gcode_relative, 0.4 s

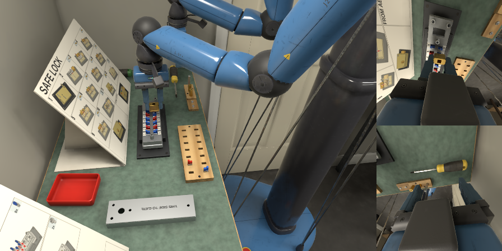R 329 -326 114, 0 0 -100, 0 -100 0, 94. L 430 -71 93, 0 0 -100, -100 -2 0, 30. Base. Camera 419 570 575, -11 -74 -67, -99 13 2

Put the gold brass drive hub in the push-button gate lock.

T2 G91 G1 X9.3 Y-45.0 Z0.3 A0.3 B-0.1 C-1.0 S0.3
